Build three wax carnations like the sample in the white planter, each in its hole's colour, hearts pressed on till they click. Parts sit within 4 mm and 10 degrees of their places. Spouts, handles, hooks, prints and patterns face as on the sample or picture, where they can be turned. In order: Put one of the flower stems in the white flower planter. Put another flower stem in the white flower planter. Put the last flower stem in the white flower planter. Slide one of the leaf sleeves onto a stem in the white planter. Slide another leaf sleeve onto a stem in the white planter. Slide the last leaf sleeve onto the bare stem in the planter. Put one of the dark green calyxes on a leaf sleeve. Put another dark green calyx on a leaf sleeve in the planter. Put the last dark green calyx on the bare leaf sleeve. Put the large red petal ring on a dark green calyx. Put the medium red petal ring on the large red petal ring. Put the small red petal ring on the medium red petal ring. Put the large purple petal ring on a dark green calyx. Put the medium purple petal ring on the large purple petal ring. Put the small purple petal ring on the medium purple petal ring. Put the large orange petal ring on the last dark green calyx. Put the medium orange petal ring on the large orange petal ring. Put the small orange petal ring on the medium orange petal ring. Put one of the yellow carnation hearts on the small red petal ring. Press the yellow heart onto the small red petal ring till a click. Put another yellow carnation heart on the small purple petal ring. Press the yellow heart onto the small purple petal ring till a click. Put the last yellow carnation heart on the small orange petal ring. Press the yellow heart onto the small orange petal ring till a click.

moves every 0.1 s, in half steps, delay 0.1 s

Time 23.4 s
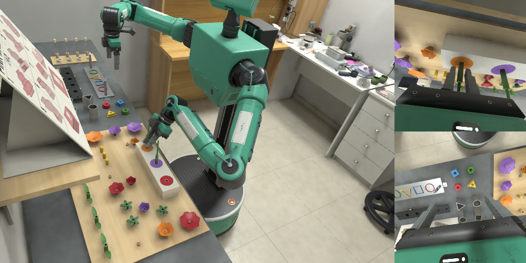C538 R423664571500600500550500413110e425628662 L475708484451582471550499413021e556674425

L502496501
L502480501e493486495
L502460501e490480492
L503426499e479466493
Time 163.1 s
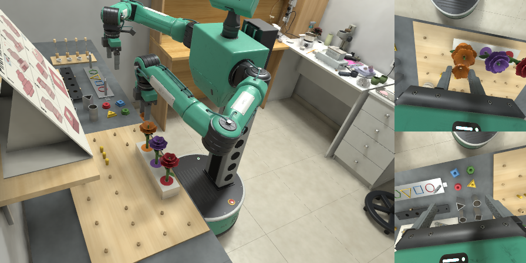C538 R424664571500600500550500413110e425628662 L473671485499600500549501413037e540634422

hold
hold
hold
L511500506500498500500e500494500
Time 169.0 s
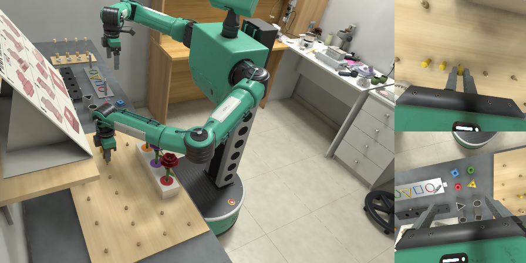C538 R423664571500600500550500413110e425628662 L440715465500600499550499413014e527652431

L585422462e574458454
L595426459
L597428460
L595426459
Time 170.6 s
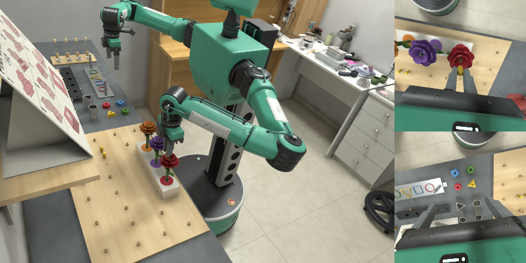C538 R423664570500600500550500413110e425628662 L500674440500600499550500413014e588634414

hold
L501498503
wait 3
L508500507
L516504510498500499500
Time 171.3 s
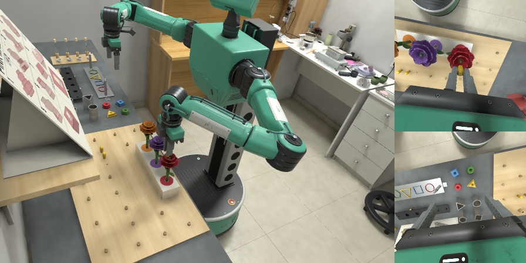C538 R424664571500600500550500413110e425628662 L500674440500600499550500413014e588634414

L514506507
L507506505
L503510503
L502512501
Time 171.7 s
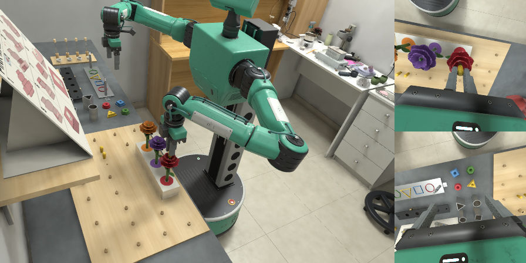C538 R424664571500600500550500413110e425628662 L502675442500600499550499413014e589635414

L502510501
L502508501
hold
hold
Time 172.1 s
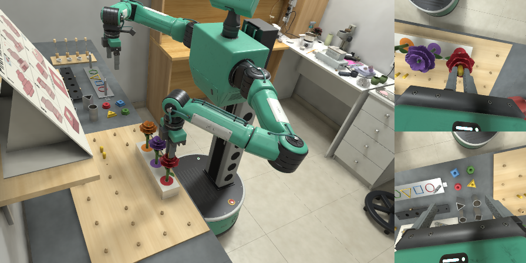C538 R424664571500600500550500413110e425628662 L502678442500600499550499413014e590636415

L501500503
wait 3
L502500501500500500509
hold
hold
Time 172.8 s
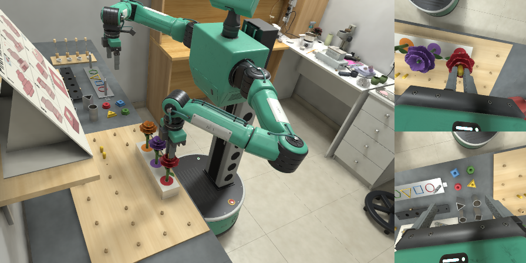C538 R424664571500600500550500413110e425628662 L502678442500600499550499413014e590636415

hold
L501492503
L503480503502500501500
L501476503
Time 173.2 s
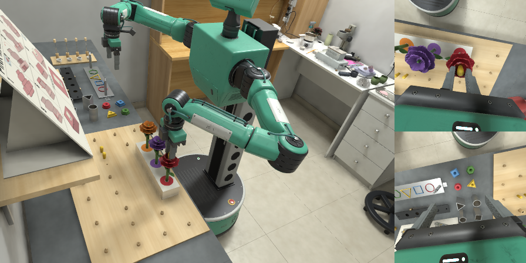C538 R424664571500600500550500413110e425628662 L502678442500600499550499413023e590636415

L502478501
L502482501
hold
hold
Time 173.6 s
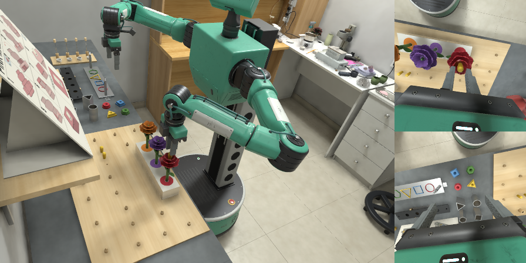C538 R424664571500600500550500413110e425628662 L502674442500600500550500413023e590634415

hold
L501500503500500500477
hold
hold
hold
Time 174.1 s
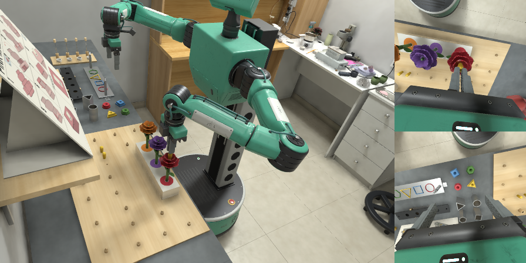C538 R424664571500600500550500413110e425628662 L502674442500600500550500413000e590634414

L502500501
L502506501
L502512501
L502512501
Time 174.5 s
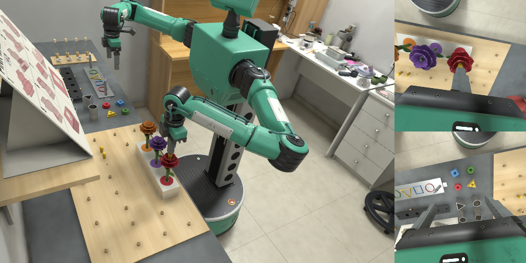C538 R424664571500600500550500413110e425628662 L502675442500600500550500413000e590635415

L502514501
L502520501
L502524501
L503530499
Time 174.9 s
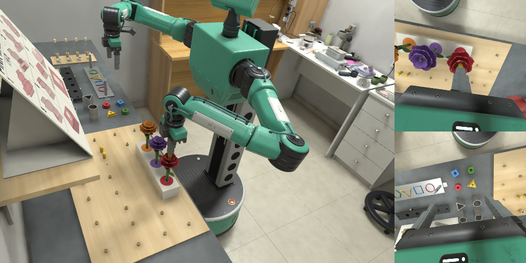C538 R424664571500600500550500413110e425628662 L502675442499600499550500413000e590635415

L503532499
hold
L503524497
L505512498
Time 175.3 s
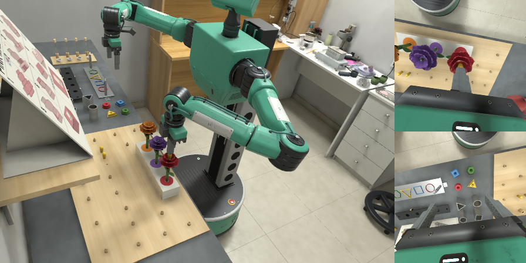C538 R424664571500600500550500413110e425628662 L502675442499600499550500413000e590635415

L504490499e496492499
L504464499e493482502
L504454501
L503472503
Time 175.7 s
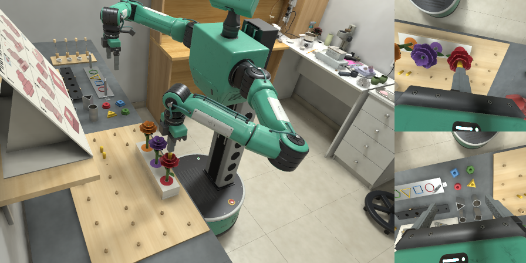C538 R423664570500600500550500413110e425628662 L502672441500600500550500413000e590633414

hold
hold
hold
hold
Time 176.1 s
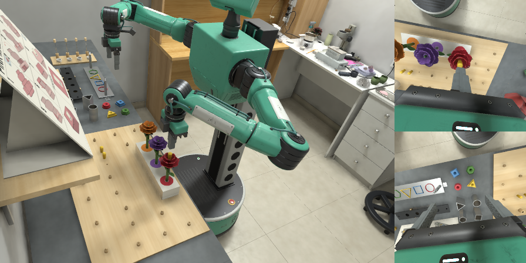C538 R424664571500600500550500413110e425628662 L502669442500600500550500413000e589632414

L494490506500500500523
L480488514
L453514526
L425544537
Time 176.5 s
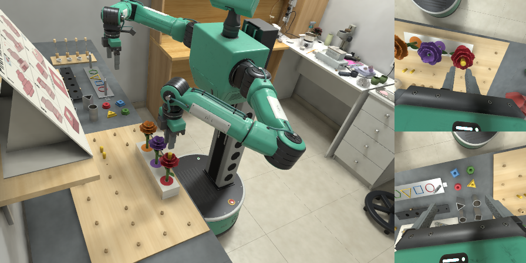C538 R424664571500600500550500413110e425628662 L499668443500600500550500413023e586632414

L410560544
L404566549
L406568549e394522518
L406566549
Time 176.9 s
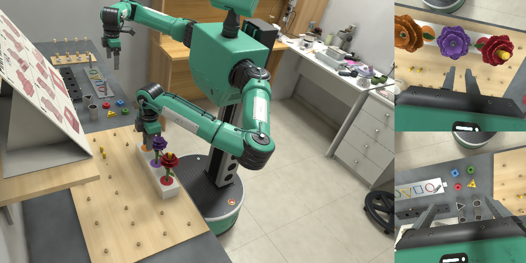C538 R423664570500600500550500413110e425628662 L478682453501600500550500413023e565637415

L404564549
L404566549
L404568549
L405568547
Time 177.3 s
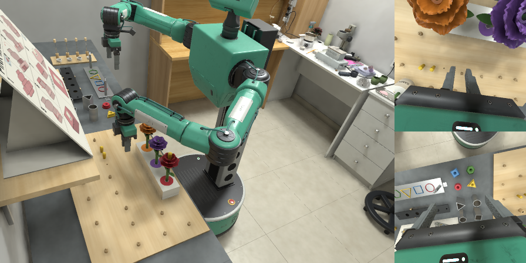C538 R423664571500600500550500413110e425628662 L456697463501600500550500413023e543643422

L409562546e412532556
L420556542e423526555
L441542530e444518544
L464526517
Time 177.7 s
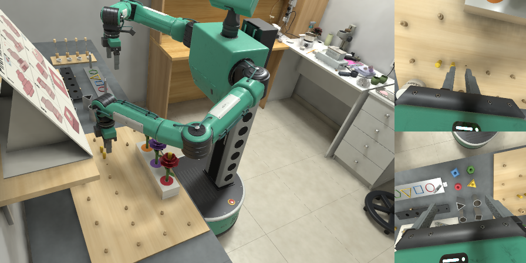C538 R423664571500600500550500413110e425627662 L439709472501600500550500413023e523650433

L485508507
hold
L503498499
hold
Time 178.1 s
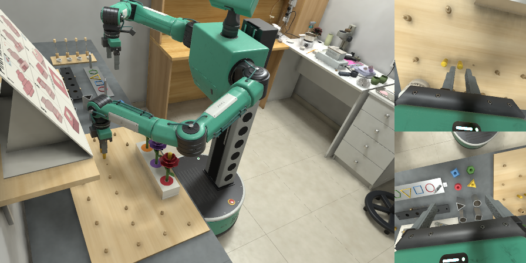C538 R423664571500600500550500413110e425628662 L434713474500600500550500413023e519651437

hold
hold
L503498499
hold
L503498499
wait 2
L504512501
L503528503
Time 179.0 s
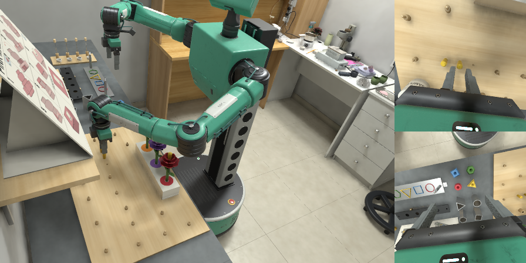C538 R423664571500600500550500413110e425628662 L434713474500600500550500413023e519651437

L503532503
L501526503
L502514501
hold
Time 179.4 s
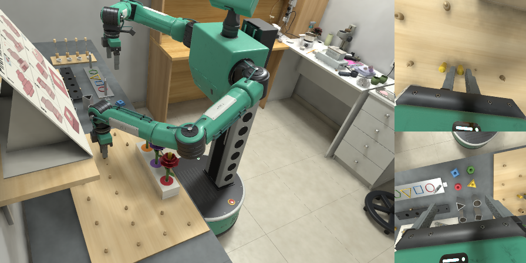C538 R423664571500600500550500413110e425628662 L434720475500600500550500413023e519655438

hold
hold
L503498499500500500489
hold
hold
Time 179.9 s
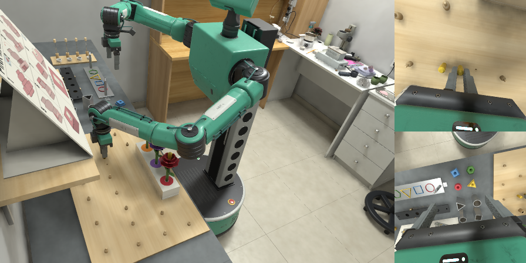C538 R423664571500600500550500413110e425628662 L434720475500600500550500413014e519655438

hold
L502490501
L502476501
L507452498
